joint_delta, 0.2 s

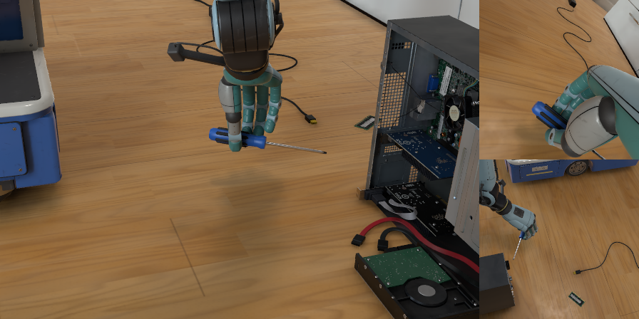R joints -68 92 11 71 -96 -37 11, 346 559 84, 0 0 -100, -90 43 0, 19, tips 18 38 148, 25 75 149, 5 74 149, -15 71 145, -33 71 130. Camera 1283 236 573, -83 29 -47, 32 95 3

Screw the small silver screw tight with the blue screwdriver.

R500500500500499500501485t500515496i500493498m500496498r500498500l500500500
